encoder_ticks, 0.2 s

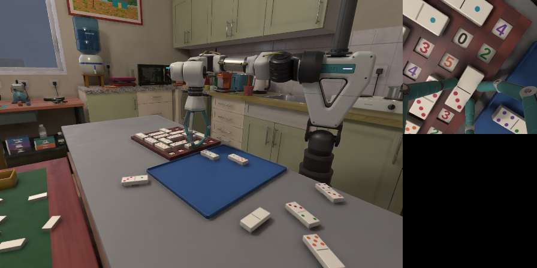R joints 63 97 -64 114 -90 83 121, 368 -448 28, 0 0 -100, 21 98 0, 29, tips 0 -28 199, 13 10 198, -15 9 198. Torso joints 278. Base. Camera 1035 11 330, -80 -52 -30, -55 84 2
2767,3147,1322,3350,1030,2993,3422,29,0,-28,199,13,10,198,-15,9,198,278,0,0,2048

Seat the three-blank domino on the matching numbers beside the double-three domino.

2766,3147,1321,3349,1029,2991,3422,14,0,-14,195,10,2,196,-14,3,197,278,0,0,2048
